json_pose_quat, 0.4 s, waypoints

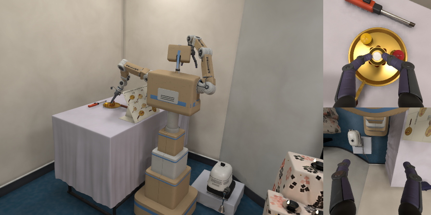R 282 34 1421, 0 0 -100, 0 100 0, 126, tips 0 -74 146, 0 74 147. L 54 768 964, -23 43 -87, 88 47 0, 22, tips 0 19 145, 0 -20 146. Base. Camera -1725 -909 1765, 81 49 -33, 53 -84 6
{"right": {"position": [0.282, 0.034, 1.421], "rotation": [0.001, 0.000, -1.000, 0.001], "gripper": 0.126, "thumb": [0.000, -0.074, 0.146], "index": [0.000, 0.074, 0.147]}, "left": {"position": [0.054, 0.768, 0.964], "rotation": [0.217, -0.497, -0.830, -0.131], "gripper": 0.022, "thumb": [0.000, 0.019, 0.145], "index": [0.000, -0.020, 0.146]}, "base": [0.000, 0.000, 0.000]}

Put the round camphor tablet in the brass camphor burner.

{"left": {"position": [0.046, 0.746, 0.998], "rotation": [0.207, -0.396, -0.890, -0.095], "gripper": 0.046, "thumb": [0.000, 0.031, 0.147], "index": [0.000, -0.030, 0.147]}}
